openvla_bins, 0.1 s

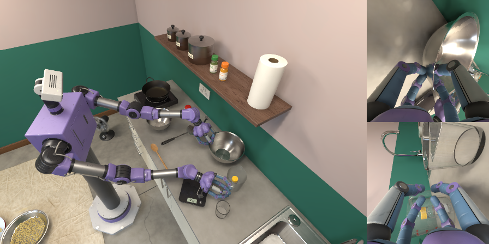R 272 423 1202, 90 41 -12, 15 -3 99, 28, tips 0 -24 179, 23 1 179, 0 24 179, -23 0 179. L 196 149 1440, 51 76 41, 84 -54 -4, 12, tips 0 16 173, 15 -3 173, 2 -15 173, -13 3 172. Camera 1248, 0 -69 -72

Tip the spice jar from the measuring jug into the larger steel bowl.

128 128 128 128 128 126 36 128 128 128 128 128 128 128 128 128 128 128 128 128 128 128 128 128 128 0 128 128 128 128 128 128 128 128 128 128 128 128
